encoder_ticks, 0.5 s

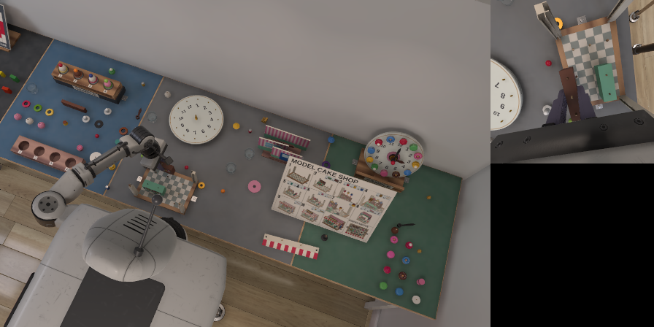R joints -100 104 96 128 -107 -72 -113, 542 188 116, 0 -17 -99, -100 2 0, 20. Torso joints 652. Base. Camera 101 -257 1643, 34 9 -94, 34 -94 3
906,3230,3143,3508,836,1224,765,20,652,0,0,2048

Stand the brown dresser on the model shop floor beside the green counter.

892,3210,3200,3516,888,1256,769,12,652,0,0,2048
